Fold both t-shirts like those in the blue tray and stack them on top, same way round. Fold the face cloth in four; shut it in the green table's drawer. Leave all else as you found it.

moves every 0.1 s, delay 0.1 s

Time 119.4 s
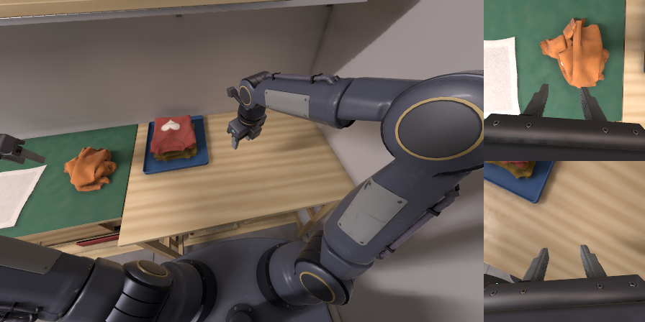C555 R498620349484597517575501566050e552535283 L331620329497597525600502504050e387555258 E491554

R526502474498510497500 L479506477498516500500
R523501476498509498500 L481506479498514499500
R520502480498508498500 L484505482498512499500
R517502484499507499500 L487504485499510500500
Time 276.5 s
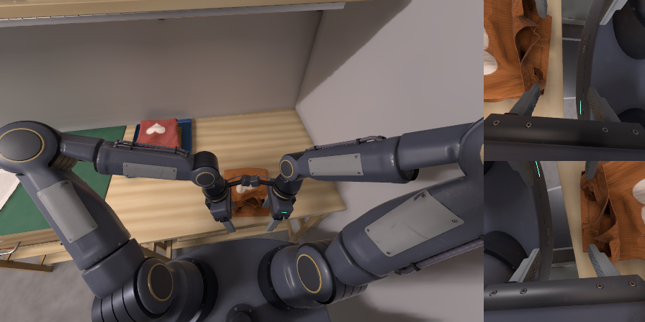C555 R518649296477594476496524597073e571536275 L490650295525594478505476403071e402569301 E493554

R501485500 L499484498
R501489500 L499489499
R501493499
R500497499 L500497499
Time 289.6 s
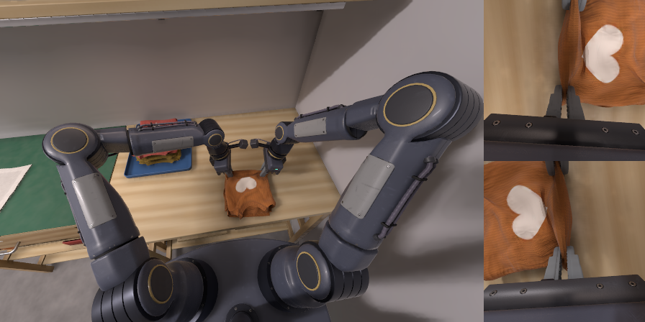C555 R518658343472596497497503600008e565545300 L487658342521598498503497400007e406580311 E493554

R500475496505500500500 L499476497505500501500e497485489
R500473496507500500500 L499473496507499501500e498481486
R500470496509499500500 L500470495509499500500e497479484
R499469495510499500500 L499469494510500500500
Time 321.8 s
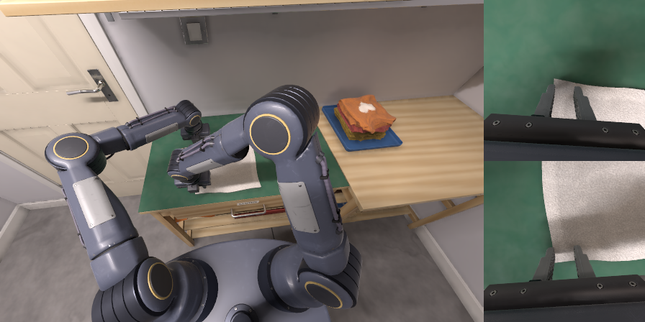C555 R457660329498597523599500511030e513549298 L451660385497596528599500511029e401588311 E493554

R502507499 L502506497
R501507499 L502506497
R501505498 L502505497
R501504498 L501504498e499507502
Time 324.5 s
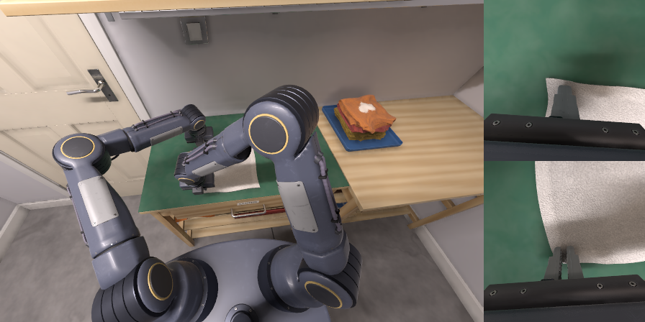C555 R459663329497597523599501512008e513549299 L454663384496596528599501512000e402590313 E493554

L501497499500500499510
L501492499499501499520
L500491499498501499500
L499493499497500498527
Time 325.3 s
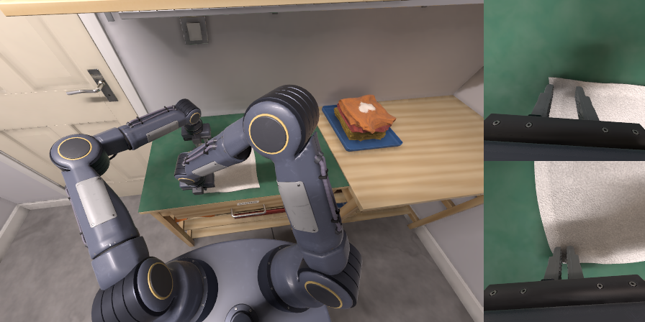C555 R460663329497597523599500512008e513549299 L452661383501598522599497511034e401590312 E493554

L495500499495500497500
L496500499496500498500
L498501499
L499502499
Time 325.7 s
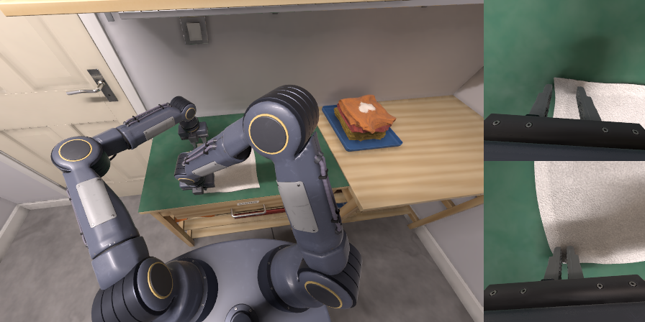C555 R460663329497597523599500512008e513549299 L450661383505599515599493511038e400592312 E493554

L501503499
L501504499
L501505500
L501505500
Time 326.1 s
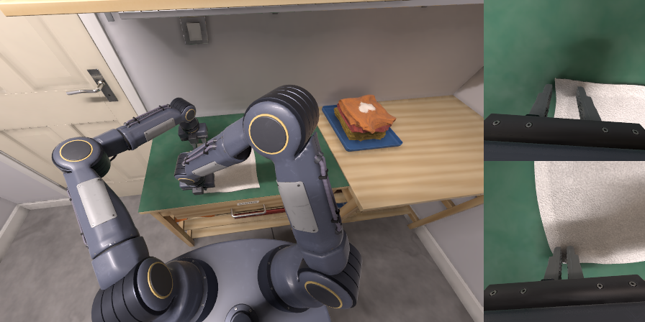C555 R460663329497597523599500512008e513549299 L450663383505599515599493511038e400593312 E493554

L501504499
L501503499
hold
hold
hold
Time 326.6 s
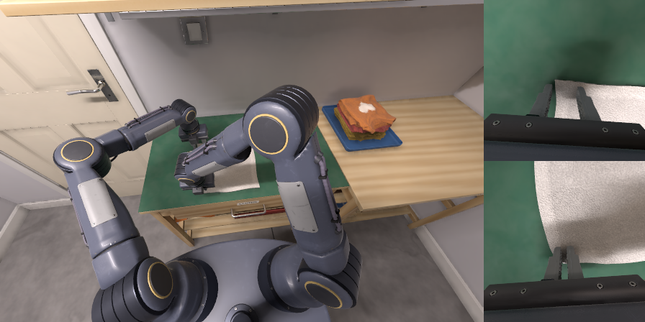C555 R460663329497597523599500512008e513549299 L450664383505599515599493511038e400594313 E493554

L501502499500500500496
L502502499
L503502499500500500492
L504502499
L504502499500500500495
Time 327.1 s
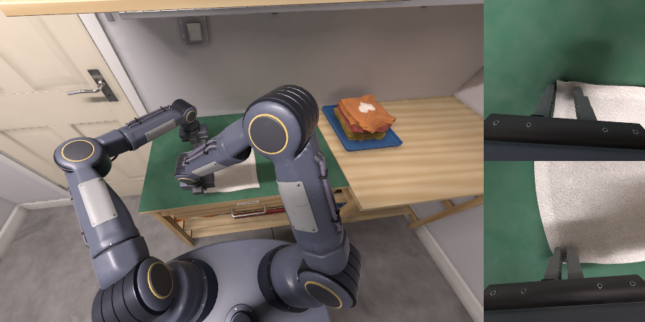C555 R460663329497597523599500512008e513549299 L450664383505599515599493511030e400594313 E493554

Le501506503
L503502499500500500496
L504502499
L503502499499500500495
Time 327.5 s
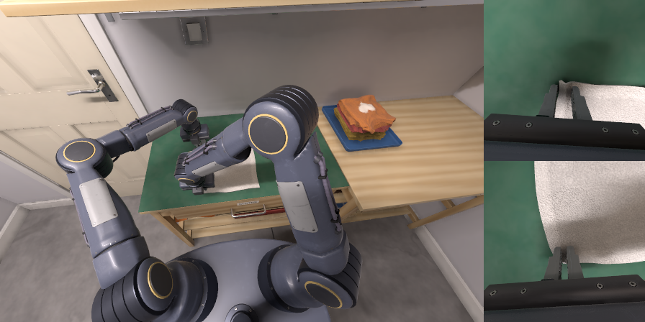C555 R460663329497597523599500512008e513549299 L451664384506599515599493511021e400595313 E493554

L504502500
L503502499500500501496
L504502499
L503502499500500501494
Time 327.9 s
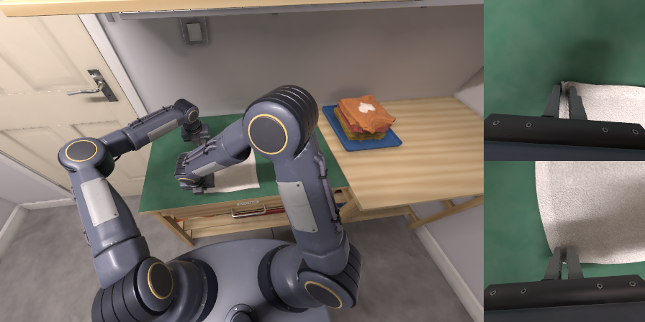C555 R460663329497597523599500512008e513549299 L452664384505599515599493511012e401595314 E493554

L504503499500501500494
L502503499
hold
hold
L502503499499500500490
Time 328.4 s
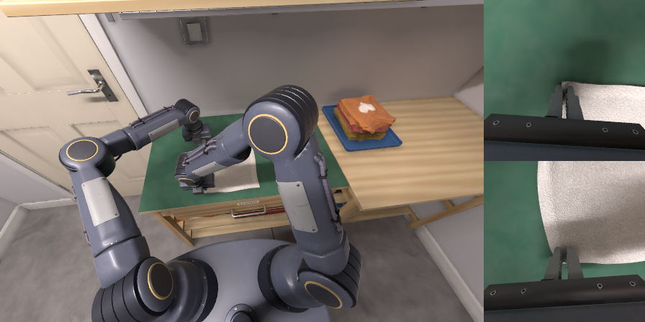C555 R460663329497597523599500512008e513549299 L453664384506599515599493510005e402595314 E493554

hold
L501503499500500500500
hold
hold
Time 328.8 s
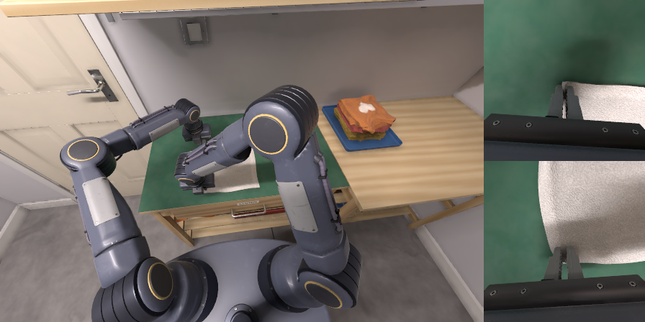C555 R460663329497597523599500512008e513549299 L453664384505599515599493510004e402595315 E493554

R503499500500500500500 L502501499500500501500
R503497500 L502499499500500502500
R504494500500500501500 L503496499501500503500
R504491499500500502500 L504493500501500503500
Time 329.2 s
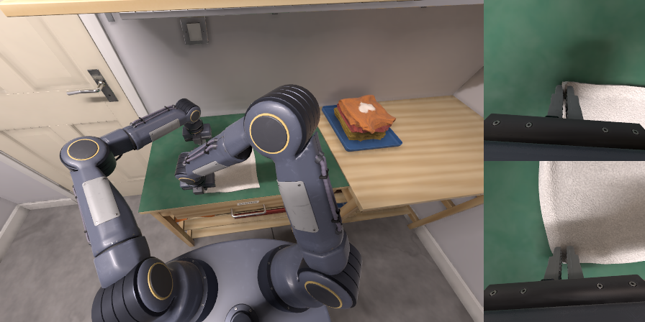C555 R460663329497597523599500512008e513549299 L453664384504599515599494511004e403594315 E493554

R505489499500500503500 L504490500502499504500
R505488499500499503500 L504489500502499505500
R506486500499499503500 L506487499502499506500
R508485500499499504500 L508485500502499506500
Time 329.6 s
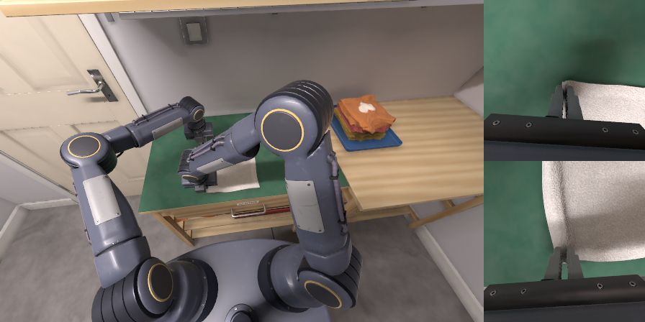C555 R462659329494597523599504512008e518546298 L454661384499599517599499512004e405591315 E493554

R511485500500499505500 L509484500503499506500
R512484501500499506500 L511483500503499507500
R513484501500499506500 L513483500504499507500e516492504
R515485501499498506500 L514483501504499507500
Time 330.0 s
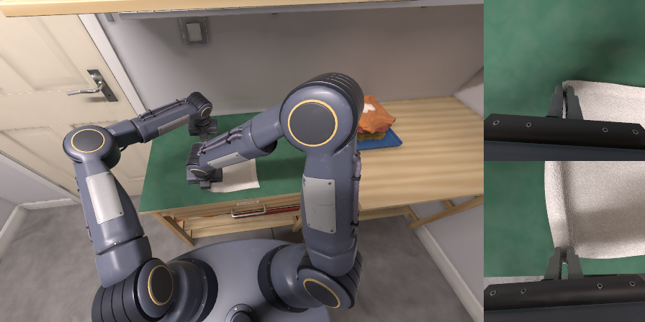C555 R465653330487597522599510514008e527543297 L458654384490597520599507513004e410586316 E493554

R515486500499498505500 L514485501504498506500
R515487501500499505500 L515485501504498506500
R515487501500499505500 L516486501503499505500
R517487501500499505500 L517485501503499505500
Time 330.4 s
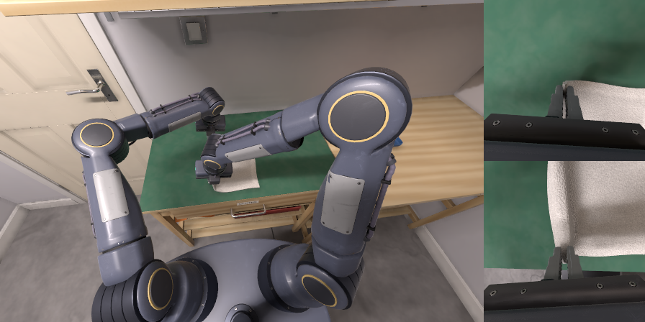C555 R471647330479595521597518516008e538540295 L463648385481595525598515516004e417582317 E493554

R518487501500499505500 L517485501503498505500
R517488501500499504500 L517486500503498505500
R517490501499499504500 L518488501503499505500
R517492501499499505500 L518491501502499505500
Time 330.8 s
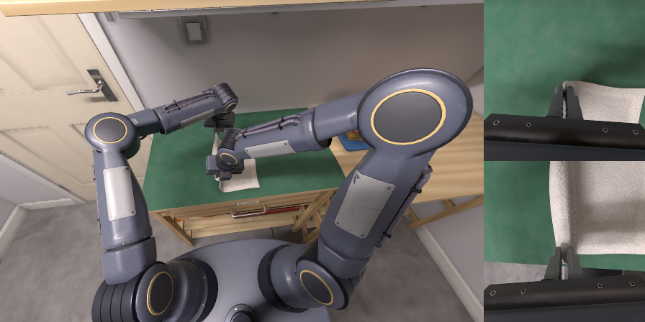C555 R478642331472594521595525517008e549538291 L470642385474592529596521519004e426579319 E493554

R518496501500499505500 L518494501502499505500e522503506
R517499501500499504500 L518497501502498505500
R517503501500499504500 L518501501502498504500
R518506501500498505500 L518504501502498504500
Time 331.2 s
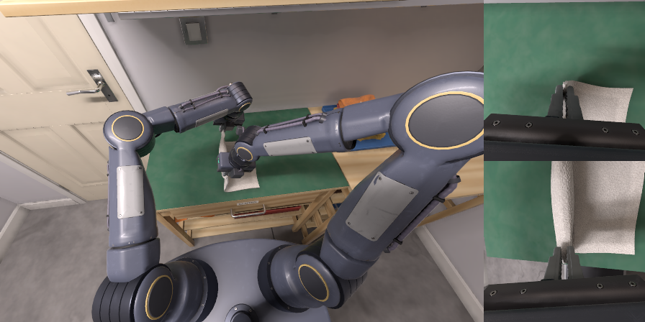C555 R485640332465592520593531518008e558538289 L478640386468590531594527521004e435580321 E493554

R518509501500498505500 L517508501501498505500
R516510501500499504500 L516509501501499505500
R510506500 L511506501
R503502499500500501500
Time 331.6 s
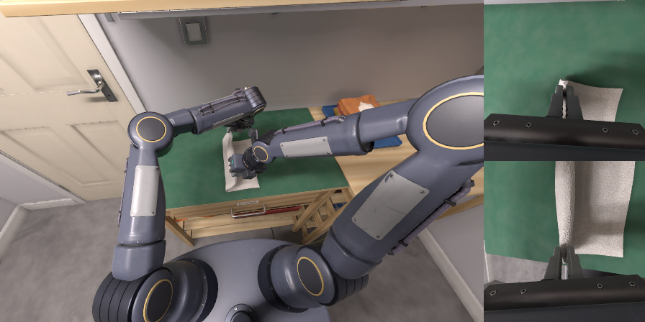C555 R492643333459589519590538520008e565539289 L485643387461587531592532524004e445582322 E493554

hold
hold
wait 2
L498499499
hold
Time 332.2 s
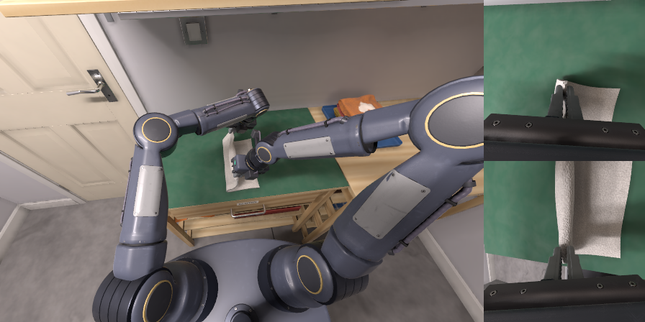C555 R493644333458589518590538520008e566540289 L486643387461586532591533524004e446583323 E493554

L498500499
hold
hold
hold
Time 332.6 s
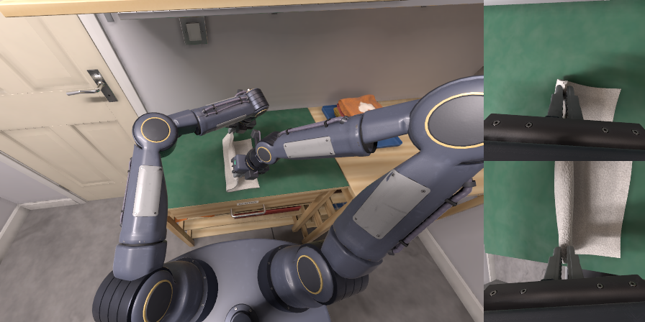C555 R493644333458589518590538520008e566540289 L486643387461586532591533524004e446582323 E493554

hold
R501501499 L502500499
R503503499500500501500 L504502500500499501500
R507506500500499502500 L508505501500499502500
R509508500500499503500 L511507502501499503500
R510509500500499503500 L512508502501499503500
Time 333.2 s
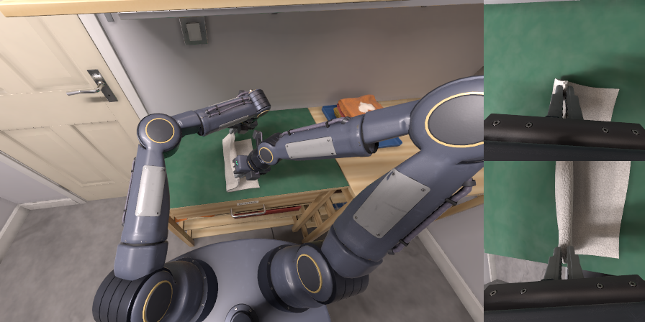C555 R494646333457588518589540521008e567540290 L487645388460586531591534524004e449584323 E493554

R510510500501499503500 L512509502501499502500
R510510500500499503500 L511509501501499502500
R509510500500499503500 L511510501501499503500
R509511500500499503500 L510511500501499504500
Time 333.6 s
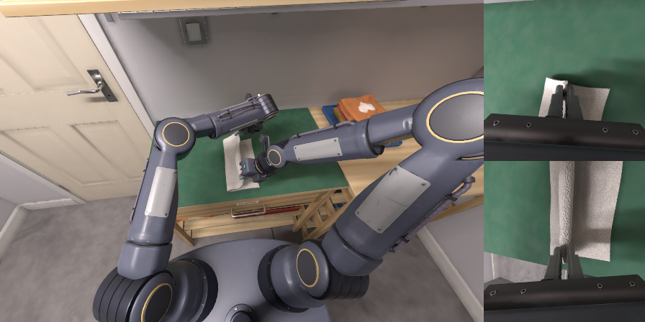C555 R498650334452586518587544522008e572543292 L493649389456584531589537526004e456587324 E493554

R509511500500499503500 L510512500501499504500e519517502
R510511500499500503500 L510512500501498503500
R509511500499500503500 L510512500500498503500
R508511500500499503500 L509511500500499503500
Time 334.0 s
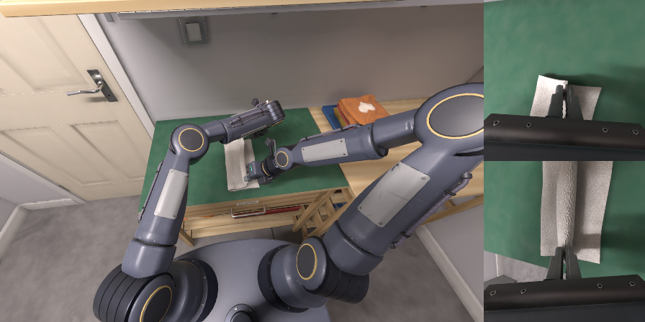C555 R503654334448584517585548523004e578547296 L497654389452582531587541528004e463593324 E493554

R507510500500499503490 L508510500500499503500
R506507500 L506508500
R504505500500500501500 L504506500
R501503499
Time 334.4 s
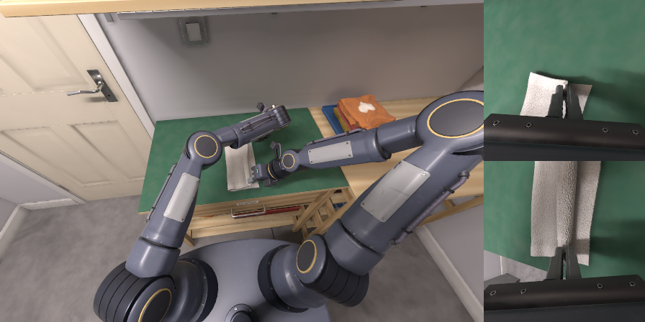C555 R506659335445582516583551523004e583552298 L501658390448580530585544529004e471598323 E493554

R500501499
hold
hold
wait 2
R500499499500500498510 L500499499500500499510
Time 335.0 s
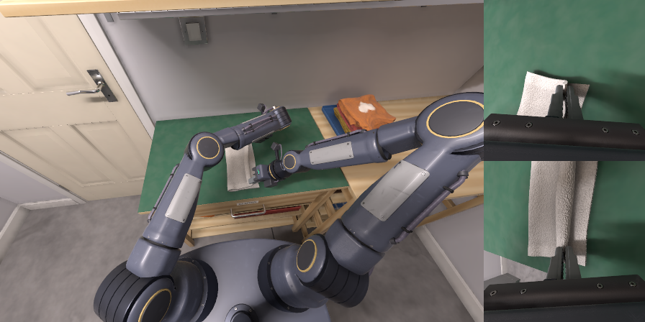C555 R506660335445582516583551523004e584553299 L501659390448580530585544529004e471599323 E493554

R501499499500501496513 L501499499500501497512
R502498499500501494500 L502498499500502495500
R502498499500502493517 L502498499500503494517
R503498500501502492500 L503497499500503494500
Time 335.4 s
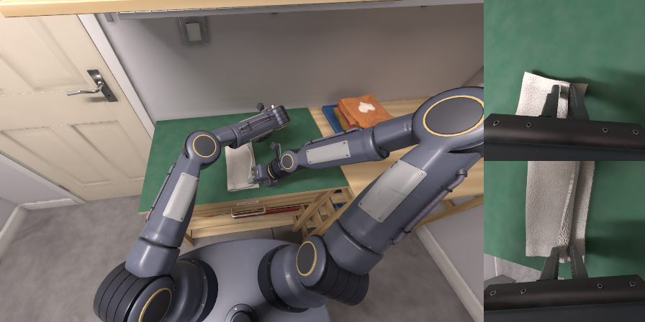C555 R507659335450585516586546522023e580550298 L502659390453583531587540528023e469598324 E493554

R503498500501502492510 L503497500499502493511
R503497500500502492500 L503497500499502493500
R503497500500502492506 L503497500500503494505
R502497499501502493500 L502497499500503495500
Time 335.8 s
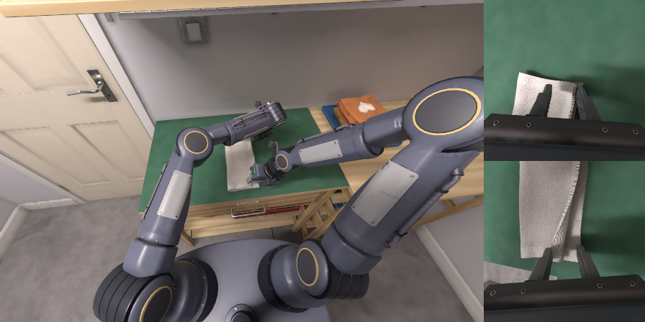C555 R509659335460590518591537520044e571544295 L503658390462587532592532524043e465596324 E493554

R502498499501502494500 L501498499500502495500
L500499499
hold
hold
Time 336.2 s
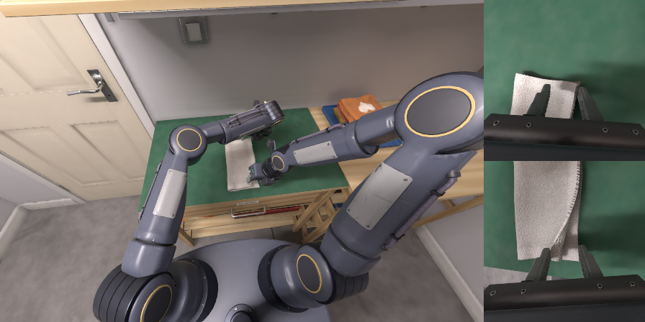C555 R510658335466592520594530518044e565541293 L504658390467589532594527522044e461594325 E493554

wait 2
R502496499500499499500 L499496499500501499500
R506493499500498497500 L499493499499502498500
R509489500501497496500 L499489499499504497500
R511488500501497495503 L498487498499505495503
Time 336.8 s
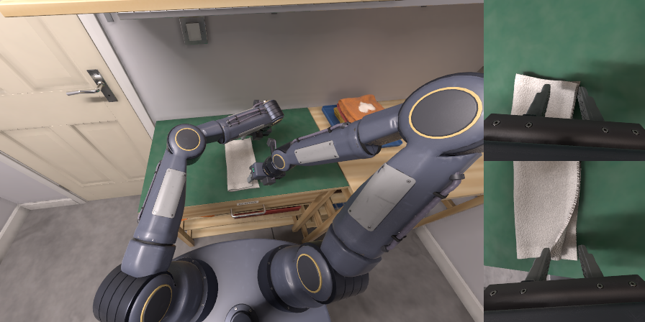C555 R511657335468593519594529519044e566541291 L504657390468589532594526520044e460593325 E493554

R511487501501495494503 L497485499499507494500
R510488501501494494503 L497486499499508494500
R508488503502491495503 L495489499498510494500e477496501
R506489505503489496500 L493492498497512495500e474499501
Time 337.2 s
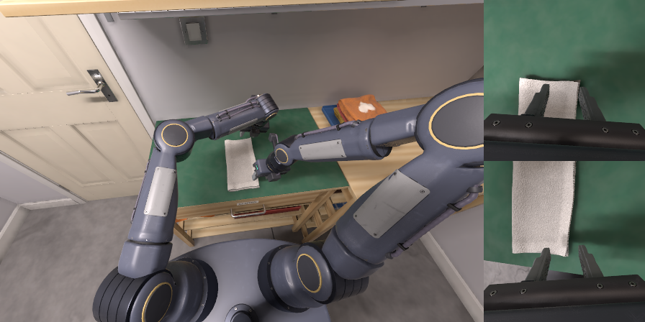C555 R515652336473595519594521526045e568539286 L503651390478592534597519511047e453589325 E493554

R504490508503487497500 L490494498497513496500
R504491510502486498500 L488494498498514496500
R504491511502486498500 L485495498498515496500
R502492513503486497500 L483496498497515496500
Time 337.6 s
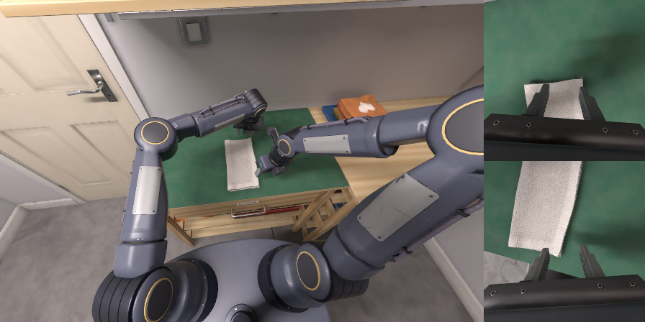C555 R518648339474595517589516543047e570539284 L500649390490594533599513493047e442588325 E493554

R502492516503486497500 L481496497497515496500
R501494517502487497500e505507512 L482496497497515497500
R501495517502487497500 L482496497497515497500
R500496517503486497500 L482497497497515496500
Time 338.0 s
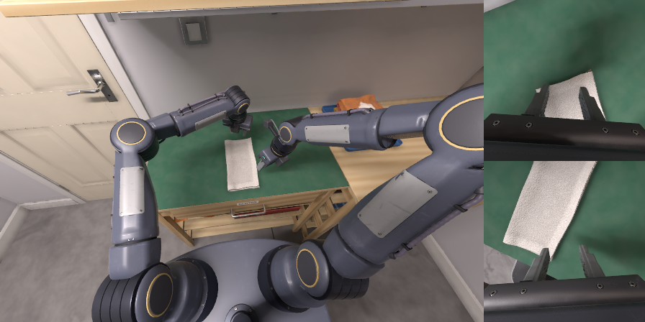C555 R519645345475595516579511560047e572541287 L493647389502595530595507471047e430588323 E493554

R500496518503486498500 L482498497498515496500
R499498518503486498500 L483498496498515497500e477509496
R498499517502486498500 L486498497497515497500
R497500516501485499500 L488499497497515496500
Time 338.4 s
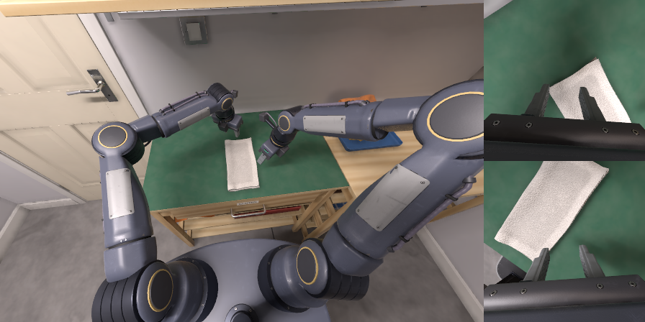C555 R519644353475596514566506575047e573544293 L486646388512596525587502451047e420590321 E493554

R496500517500486500500 L491499497497515497500
R495500517500486500500 L494499497498515498500
R493501518500486500500 L495499498498515499500
R493502518499486499500 L496500499499515499500
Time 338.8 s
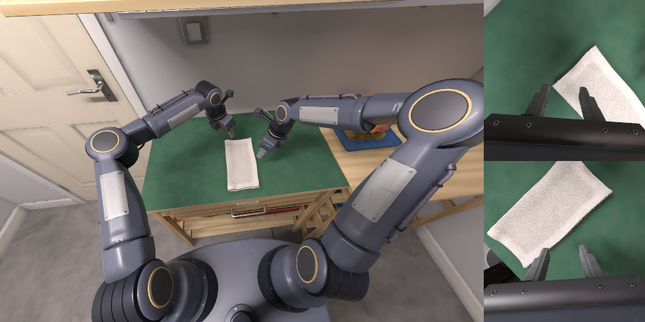C555 R517644360473596509549505587047e574548300 L482646387521596518574496433047e415593320 E493554

R492502519499486499500 L496501500499515499500
R491502520500485500500 L497502501499516500500e504511504
R490503521500485500500 L497502501499516500500
R490504521500486500500 L498502501499516500500
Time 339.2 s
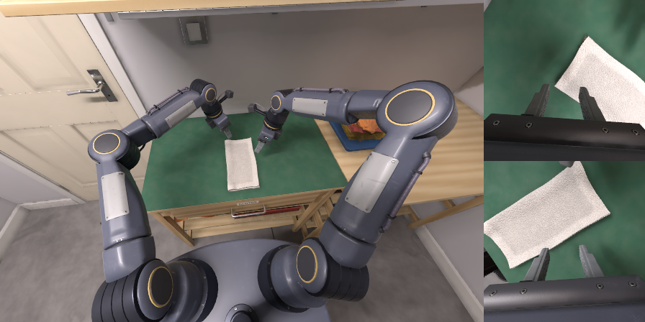C555 R514645368473596502530506595047e572555310 L481647388525596511558494419047e415596321 E493554

R490504522500486500500 L497503501499515500500
R490505522500486500500 L498503501499515500500
R490505521500487500500 L498504500500515500500
R490506519500488500500 L498505500500514500500
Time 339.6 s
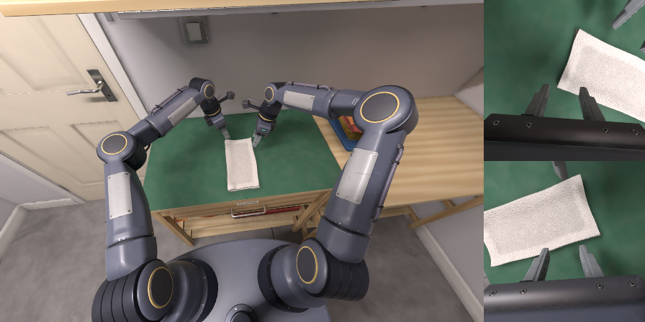C555 R511647377473596497512507599047e569564319 L480648388527596504541493409047e418599323 E493554

R491509519499490500500 L499505499499512500500
R492512517498492499500 L500505498499511500500
R493513515499494499500 L501508498499509500500
R493512513499495500500 L502511498499508500500
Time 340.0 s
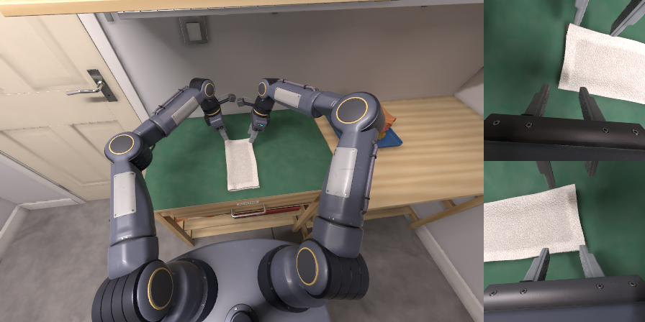C555 R507651386474596490495509599047e563573328 L479650388527596497521491403047e421601324 E493554

R494509510499496500500 L503512498499506500500
R496507506499497500500 L503510499499504500500
R498503503 L501505499e505509503
Le503506502
